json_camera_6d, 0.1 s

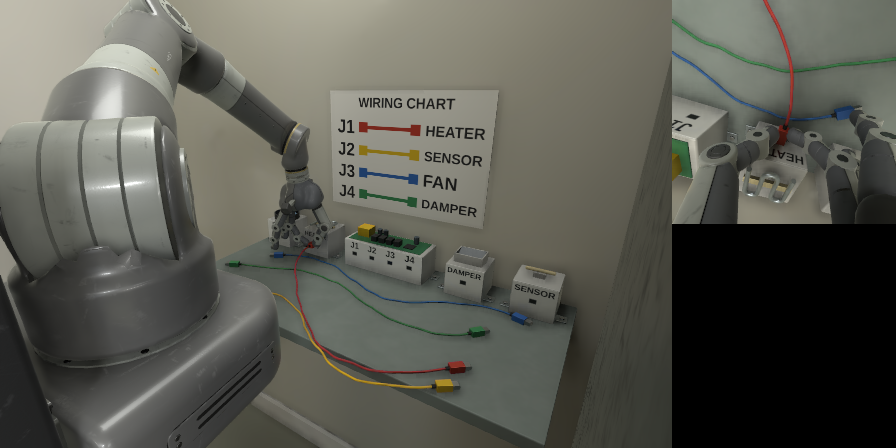R -71 43 1060, 14 89 44, -93 -4 37, 9, tips 0 -19 175, 30 94 176, 0 14 177, -30 94 176. Base. Camera 467, -2 -94 -35
{"arm": {"position": [-0.071, 0.043, 1.060], "rotation": [-0.350, 0.457, -0.818, -0.927, -0.040, 0.374], "gripper": 0.009, "thumb": [0.000, -0.019, 0.175], "index": [0.030, 0.094, 0.176], "middle": [0.000, 0.014, 0.177], "ring": [-0.030, 0.094, 0.176]}, "base": [0.000, 0.000, 0.000]}

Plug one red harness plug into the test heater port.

{"arm": {"position": [-0.070, 0.043, 1.060], "rotation": [-0.348, 0.457, -0.819, -0.927, -0.041, 0.372], "gripper": 0.009, "thumb": [0.000, -0.020, 0.175], "index": [0.030, 0.094, 0.177], "middle": [0.000, 0.015, 0.177], "ring": [-0.030, 0.094, 0.177]}, "base": [0.000, 0.000, 0.000]}
